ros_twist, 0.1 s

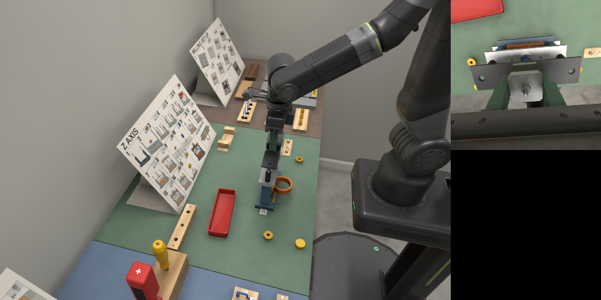R 442 35 224, 0 0 -100, 0 -100 0, 42. Base. Camera 388 728 811, 21 -71 -67, -96 -27 -2

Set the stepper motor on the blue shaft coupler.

twist: {linear: {x: 0.002, y: -0.002, z: -0.024}, angular: {x: 0.00, y: 0.00, z: 0.00}}
gripper: {position: 0.032}
cmd_vel: {linear: {x: 0.000, y: 0.000}, angular: {z: 0.00}}
